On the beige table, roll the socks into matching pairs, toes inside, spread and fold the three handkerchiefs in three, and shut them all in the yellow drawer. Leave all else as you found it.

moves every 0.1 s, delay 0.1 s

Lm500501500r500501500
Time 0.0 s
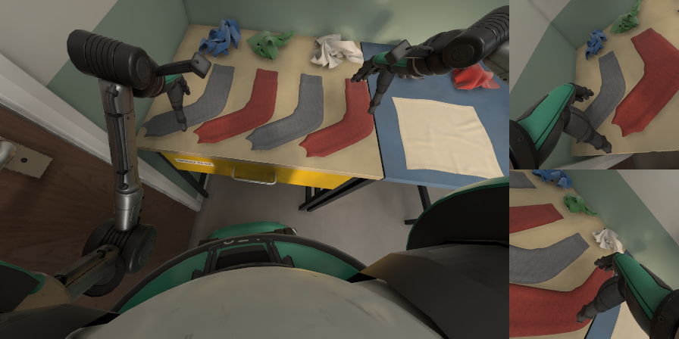C567 R580585345500600500487500599096t515488623i521606624m504606625r487607622l472604602e627543248 L457585328499600500513500401096t515512623i521394624m504394625r487393622l472396602e438595247 E492557

R495500503t500503501i500499500m500499500r500497500l500498501 Lt500498501i500501500r500503500l500502501
R488500509500501500500t500511503i500495502m500497501e504459517 L501500500500502500500t500491503i500505502m500503501
R486500512500502500500t500504501i500498501m500498500r500498500e501425527 Lt500496501i500502501m500502500e495499500
R486500513500502500500t500499500m500498500e491414532 L500500500500503500500t500501500
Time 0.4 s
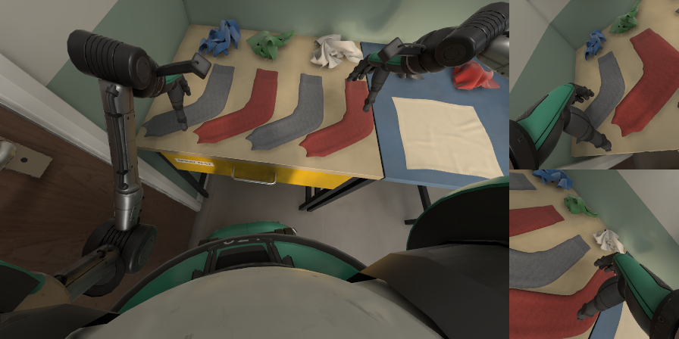C567 R576585347501600500488500599095t515494625i521603625m504605626r488604622l472602603e628537251 L458585328499600500512500401096t515507625i521397625m504396626r488396622l472398603e438595248 E492557

R483500513500502500500t500498499i500498500m500500499r500499500l500501500e483431532 L501500499500503500500t500502499i500501500r500502500l500499500
R475500518500502500500i500501500r500497500l500498501e475449539 L502500499500504500500t500498500i500499500l500501501e492499500
R468501525500503501500t500509502i500499500m500499500r500495500l500496502 L503501499500505500500t500491502i500501500m500501500r500504500l500504502e488498500
R463501529500503501500t500503500m500496500r500497500l500499501 L503501499500506499500t500496500m500504500l500501501e487497499
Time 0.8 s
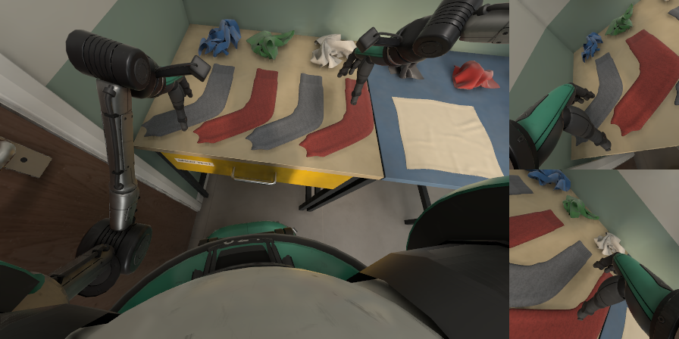C567 R568585354501600500491500600094t515493624i521600626m504604625r488602622l472600605e622508265 L458585328499600500507500400094t515507624i521400626m504396625r488398622l472398604e435595248 E492557

R462502528500504500500t500502500i500500499m500494500r500496500l500499501 L503503499500506499500t500498500i500501499m500505500r500504500l500503501e488498499
R463501527501504500500i500502499m500495500r500496500l500499501 L503503499500506499500i500498499m500505500r500504500l500501500
R465502526501504500500t500502500i500501498m500495500r500495500l500496502 L503503499500506500500i500499498m500505500r500504500l500502501
R468502525501503501500t500506499i500497498m500495500r500495500 L503504499500506500500i500502498m500505500r500504500l500504502
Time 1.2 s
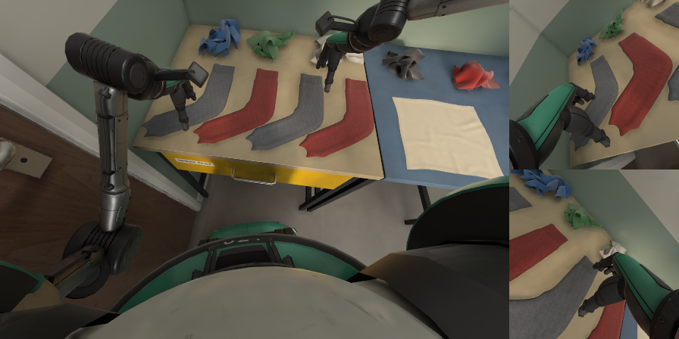C567 R553586365501600500496500600085t515497626i521596627m504598625r488596622l472597606e607498283 L460586328500600500498500400084t515503626i521405627m504402625r488403622l472401605e431594247 E492557

R469502524501503501500t500501499i500495498m500495500r500495500l500497501e473507526 L504504499500506500500t500500499i500505498m500505500r500504500l500505503
R469502523501503500500t500502499i500498499m500495500r500495500l500497501e474510524 L504504499500506499500t500497499i500502499m500505500r500504500l500505502
R470503521500504500500t500504500i500495500m500495500r500495500l500497501e475512522 L504504499500506499500t500496500i500504500m500505500r500504500l500504502
R471503519500504500500i500494500m500495500r500495500l500496501e475512520 L503505499500506500500t500496500i500504500m500504500r500504500l500503501
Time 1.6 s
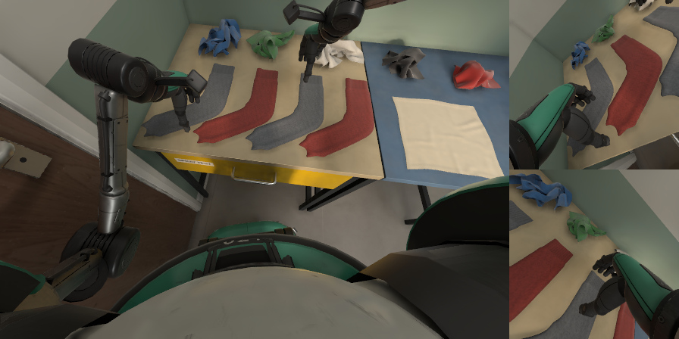C567 R540587375500600500501500600076t515501624i521592625m504592625r488590622l472592608e595500294 L461587327500600500490500401078t515501624i521408625m504408625r488408621l472407608e430594246 E492557

R473504518501504500500t500505500m500495500r500495500l500495501e479517518 L503506499500506500500t500495500i500505500m500504500r500504500l500504501
R473504517501503500500t500505500i500495500m500495500r500496500l500495501e481519517 L503506499500506500500i500504500m500504500r500504500l501504501
R474504516501503500500i500495500m500495500r500496500l500496500e485526514 L504506499500506500500t500494500i500504500m500505500r500505500l500504501
R478505513501503500500t500505500i500495500m500495500r500496500l500496500e492532511 L504507499500508500500t500495500i500505500m500505500r500505500l500505500
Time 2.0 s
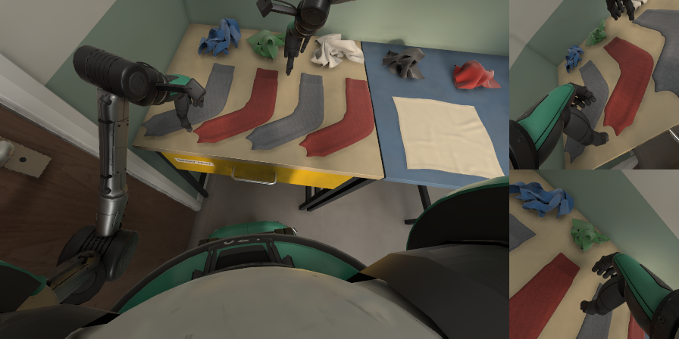C567 R529588382500600499506501600063t515507624i521585625m504585625r488584622l472586609e585505302 L462589327500600500481500402067t515496624i521414625m504414625r488413621l472411609e429594244 E492557

R488502508t500505500i500496500m500495500e497523506 L504508499500510499500t500495500m500504500r500504500
R497503502m500497500r500498500 L503508499500508499500t500496500
Rt500505500i500497500 Lt500496500i500503500
Rt500511499i500494500m500497500 L500500499500501500500t500499500i500501500
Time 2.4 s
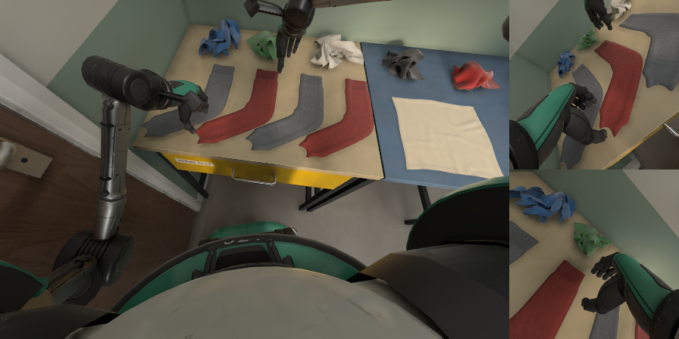C567 R524590385500600500508500600053t515512624i521580625m504580625r488581622l472583609e583515305 L464593327500600500470500404057t515490624i521418625m504418625r488417621l472416609e428594242 E492557

Rt500501500i501500500m500499500 Lt500496500i500502500m500501500
Ri500502500m500501500 Lt500499500i500499500m499500500
R502498500m500501500 Lm499500500
R509494502501500499500m500501500 Lm500499500
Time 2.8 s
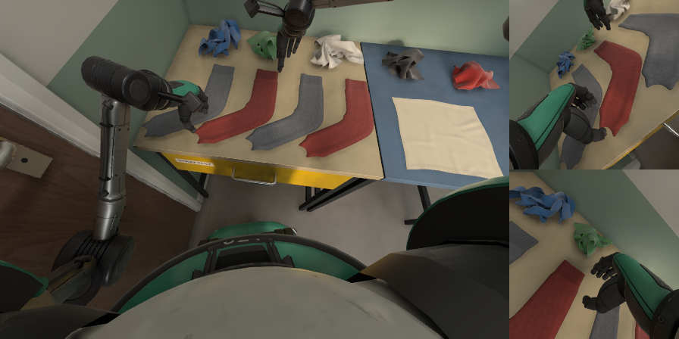C567 R524590385500600500508500600049t515515624i521579625m504580625r488581622l472583609e583515305 L464593327500600500470500405053t515487624i521419625m504418625r488418621l472416609e427594242 E492557

R520488504502501497500 Lm501500500
R532481505502501495500
R543474506503502494500
R554468505504502492500
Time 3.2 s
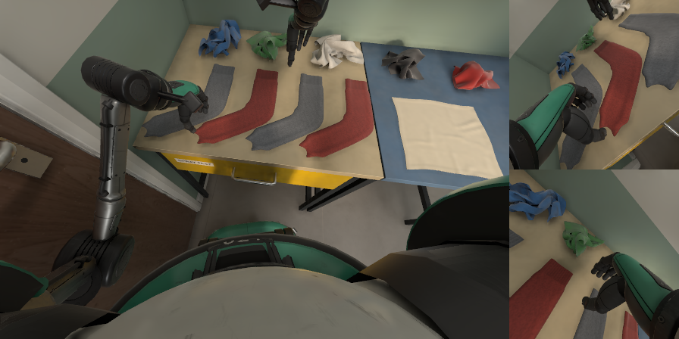C567 R534585386505600503509497600051t515514624i521580625m504580625r488581622l472583609e586513303 L464593327500600500470500405054t515488624i521418625m504418625r488418621l472416609e428594242 E492557

R563463502504503491500
R570460497503503490500
R574459491502504490500
R577459484502504491500
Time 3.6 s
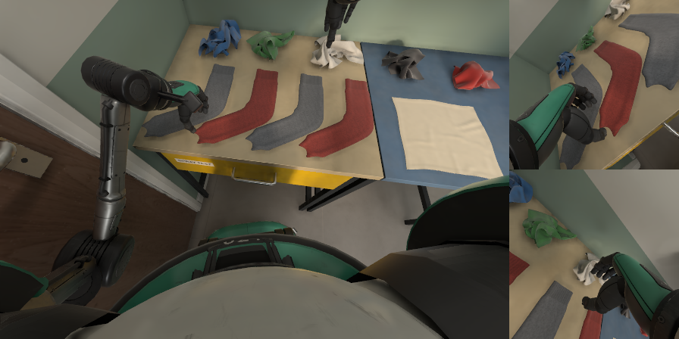C567 R561570387518598508512490599051t515514624i521580625m504580625r488581622l472583609e599507294 L464593327500600500470500405054t515488624i521418625m504418625r488418621l472416609e427594242 E492557

R577462477501504492500
R574467470500504493500
R570478464499505494500
R565495460498507496500
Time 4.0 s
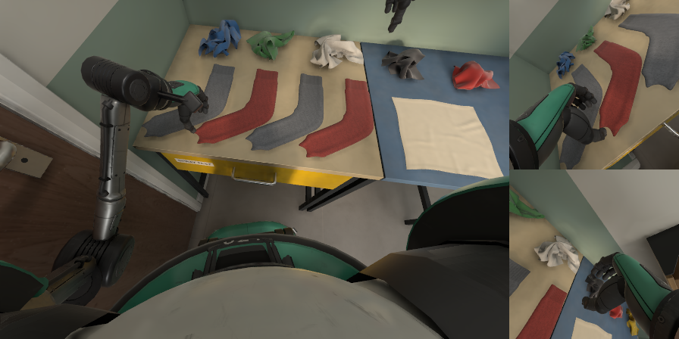C567 R592555377528596508517487598051t515514624i521580625m504580625r488581622l472583609e615506277 L464593327500600500470500405054t515488624i521418625m504418625r488418621l472416609e427594242 E492557

R558512458497508500500e526534456
R545525458496508502500e520539459
R529532460495506505500e514544465
R513536464495504506500e507548470
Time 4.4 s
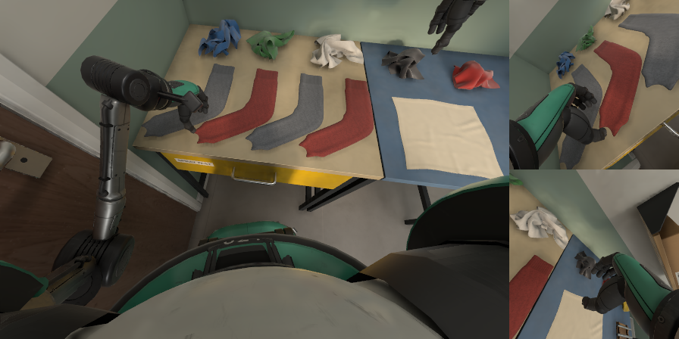C567 R613561360528596502527490596051t515514624i521580625m504580625r488581622l472583609e627520259 L464593327500600500470500405054t515488624i521418625m504418625r488418621l472416609e427595242 E492557

R498536470496501507500e502551476
R484533477497499508500e496552484
R473529483498497509500e491550490
R466526488498495509500e487548497
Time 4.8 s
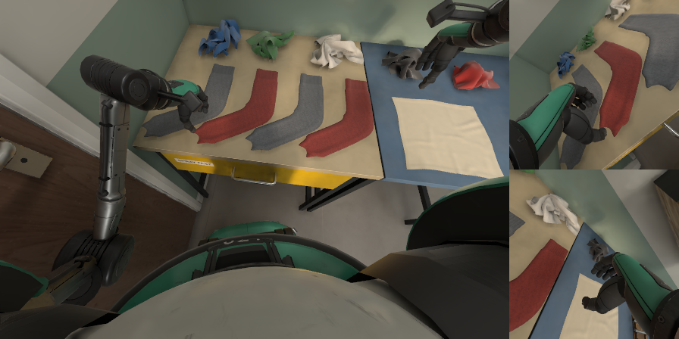C567 R611575348517598497528498596051t515514624i521580625m504580625r488581622l472583609e628540249 L464593327500600500470500405054t515488624i521418625m504418625r488418621l472416609e427594242 E492557

R461519492499494508500e484544501
R460513495500494507500e483539504
R461508497501494506500e483533505
R465505499502494506500e484527506
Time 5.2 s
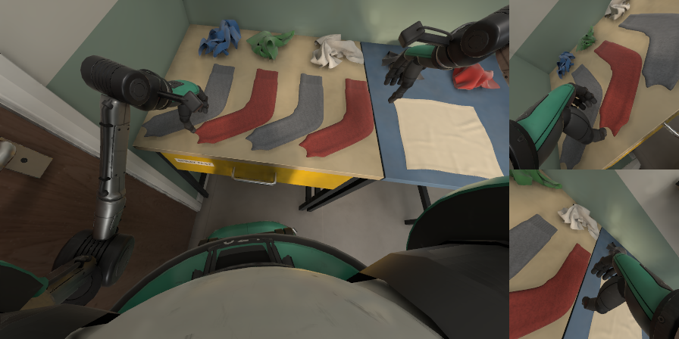C567 R595582345507600497520501598051t515514624i521580625m504580625r488581622l472583609e622558248 L464593327500600500470500405054t515488624i521418625m504418625r488418621l472416609e427594242 E492557

R471501500502495505500e486521506
R478500500501496504500e489515505
R486500500e492510503
R493499500501499501500e496505501
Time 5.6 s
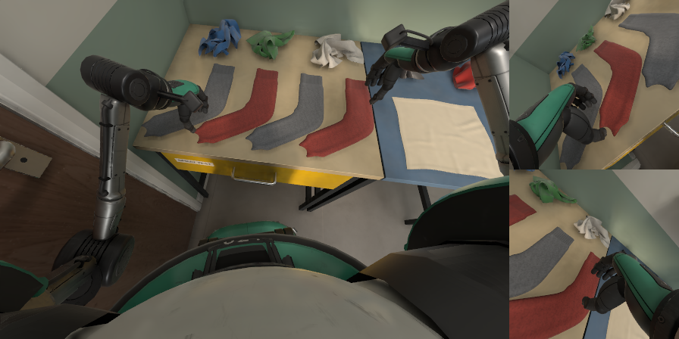C567 R584583345501600500514500599051t515514624i521580625m504580625r488581622l472583609e616568251 L464593327500600500470500405054t515488624i521418625m504418625r488418621l472416609e427595242 E492557

hold
L500500500
hold
R500500500t500501500
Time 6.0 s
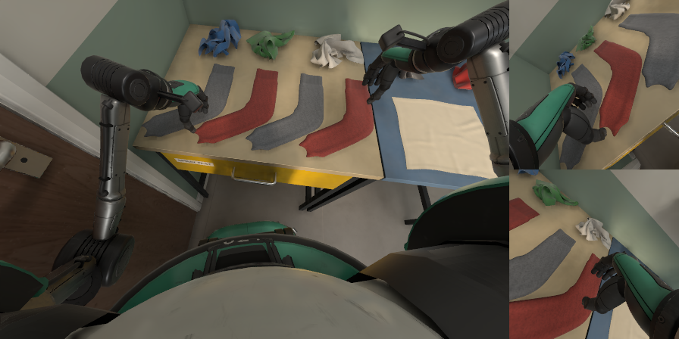C567 R582583345500600500513500599051t515514624i521580625m504580625r488581622l472583609e615569251 L464593327500600500470500405054t515488624i521418625m504418625r488418621l472416609e427594242 E492557

R488500507m500499500r500499500l500499500
R469500520500499500500 L500500500500501500500i500501500l500501500
R456500529i500499500l500499500 Lm500501500r500501500
R453501532500499500500 L499501501500501500500l500501500
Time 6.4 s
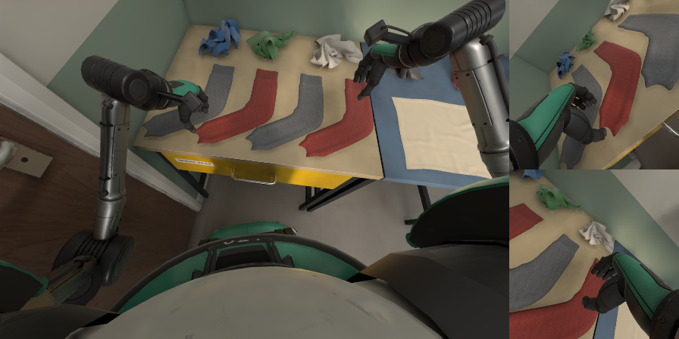C567 R575583350500600500512500599050t515515624i521580625m504579625r488580622l472582609e614568257 L464593327500600500469500405054t515488624i521419625m504418625r488418621l472417609e427594243 E492557

R454502530500499501500t500503500r500499500l500499500 L499501500500501500500t500497500i500501500r500502500
R456502529t500501500 L500501499500501500500t500492500i500504500m500502500r500502500l500501500
R458503527501499500500t500503500i500498500m500499500r500499500 L501501499500501500500t500498500i500501500m500501500
R460504526501499500500t499500500i500499500 L501501499500502500500t500493499i500504500m500503500r500502500l500502500
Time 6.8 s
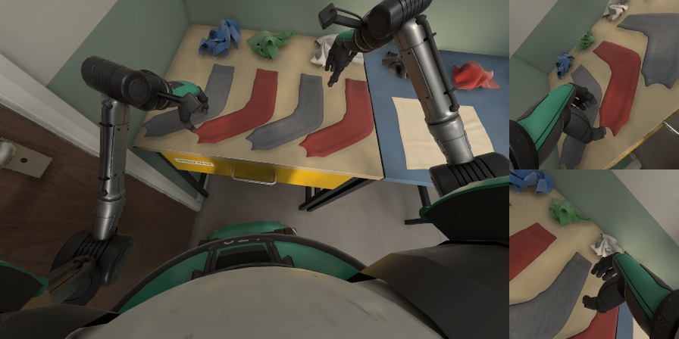C567 R557584362500600499511501599048t515516624i521579625m504579625r488579622l472581609e602571274 L464593327500600500468500405048t515483624i521421625m504420625r488420622l472418609e427594242 E492557

R462505525t500503500i500499500r500499500l500499500 L500501500t499502500i501500500m500501500
R463505524500499501500t500499500 L500501500500501500500
R465505522500498500500m500499500r500499500 L500502500500501500500t500503500i501500500m500501500
R468505521t500499500 L501502499i500501500l500501500
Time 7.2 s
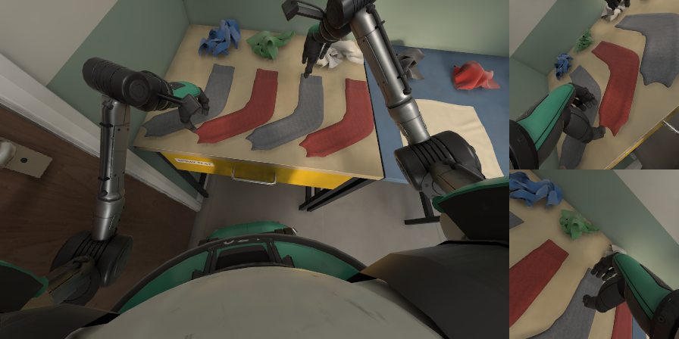C567 R541586372500600499510501600046t515517624i521578625m504578625r488578622l472580609e589572285 L464594327500600500466500406047t515484624i521422625m504421625r488421622l472419609e427594242 E492557

R470506520501499500500i500499500m500499500r500499500l500499500 L501502500500501500500t500497500r500501500
R472506518501499501500 L501502500500502500500t500492500i499503500m500501500r500502500l500502500
R474507516t500503500r500499500 L500502500t500498500i500501500
R475507516501499500500t500508499i500497500m500498500r500498500l500499500 L500503499500501500500t500501500l500502500
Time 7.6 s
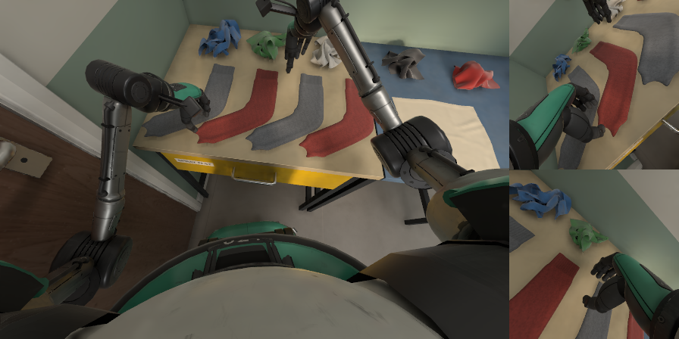C567 R529589380500600499508501600046t515516624i521577625m504577625r488578622l472579609e578571292 L464595327500600500464500407041t515479624i521424625m504423625r488422622l472421609e427594242 E492557

R477508515501500500500t500502500i500499500m500499500 L501503499500502500500i500501500m500502500r500501500
R479510513501501500500t500506499i500496500m500497500l500498500 L501504500500504500500t500501500i500501500m500501500
R482512512501502500500t500497500i500499500m500499500 L501505500500505500500t500498500r500502500
R483514511500502500500t500498500 L502507500500505500500t500493499i500503499m500501499l500501500
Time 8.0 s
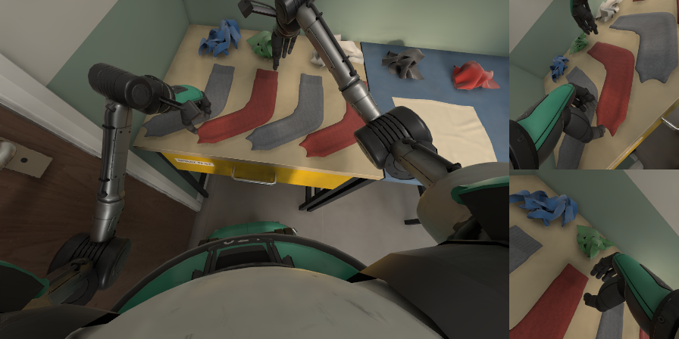C567 R520593386500600499508501600037t515522624i521574625m504575625r488576622l472578609e569569296 L464597327499600500461499408042t515482624i521425625m504424625r488423622l472422609e426594241 E492557

R484516510500503501500m500499500r500499500 L502508499500504500500t500498500i500501500m500501500
R486518508 L502508499500505500500t500495499i500503500m500502500
R491513505501502500500 L501506499t500503501i500499501
R496506502
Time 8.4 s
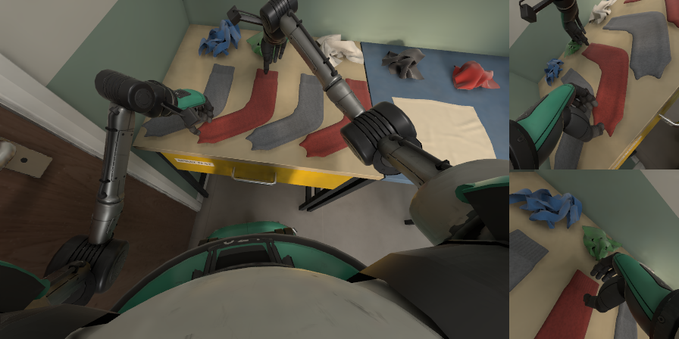C567 R514600390500600499512501599039t515520624i521574625m504574625r488575622l472577609e561568298 L465600327499600500455499411035t515477624i521427625m505426625r488425622l472423609e425594240 E492557

Li500499500
hold
hold
R500503499 L503503500
R500509496 L507509500
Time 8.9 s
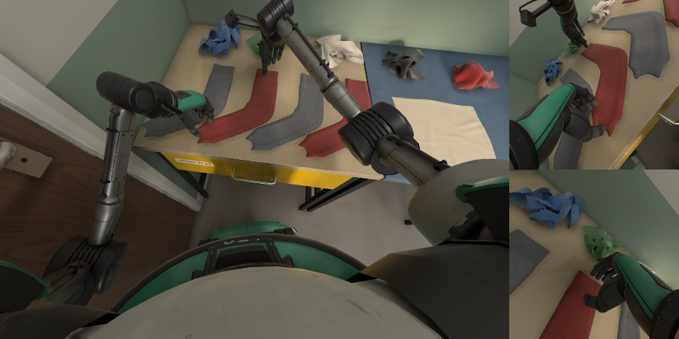C567 R514600390500600500512500599039t515520624i521574625m504574625r488575622l472577609e560568298 L465600326499600500454499411039t515480625i521426625m505426625r488425622l472423609e425594239 E492557

R499512495 L508512500
R499511495 L507511500
R499508497 L505509500
R500507498 L502507500
